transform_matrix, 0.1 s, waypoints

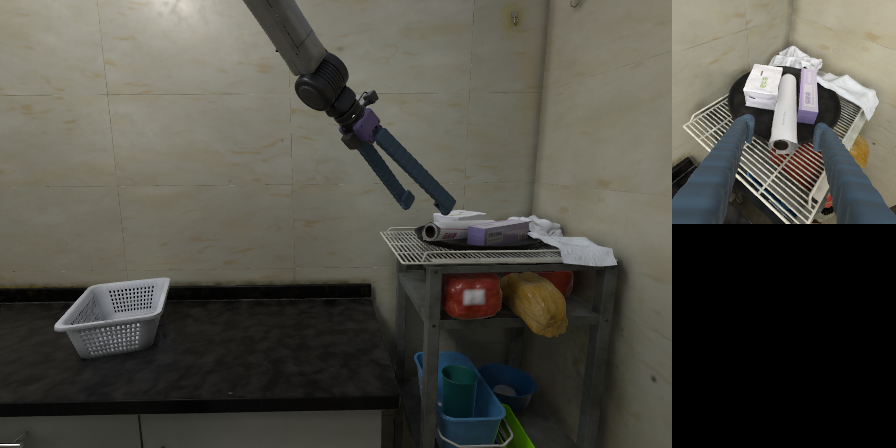R 32 -1067 382, -16 -75 -65, -98 21 0, 110. Camera -461 -223 489, 69 -71 -17, -72 -69 -1
matrix: -0.131 -0.978 -0.160 0.032 -0.633 0.207 -0.746 -1.067 0.763 0.003 -0.646 0.382; gripper: 0.110

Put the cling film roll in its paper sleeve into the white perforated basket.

matrix: -0.142 -0.975 -0.170 0.031 -0.635 0.222 -0.740 -1.070 0.759 0.003 -0.651 0.378
